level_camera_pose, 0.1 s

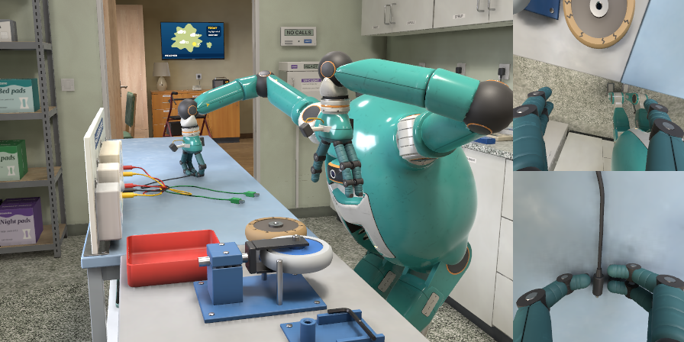R -217 399 1852, 6 100 5, -61 -1 79, 20, tips 0 -19 129, 12 19 130, -12 19 131. L 160 256 1118, 0 100 0, -42 0 91, 126, tips 0 75 145, 12 -74 147, -12 -74 147. Base. Camera 1260, 0 20 98, 100 1 0
R446600713506600505439499579020t500500500i500500500m500500500 L540564529500600500458500591126t500500500i500500500m500500500 B500500500

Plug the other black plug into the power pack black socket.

R446600713506600505439499579014t500502500i500495500m500495500
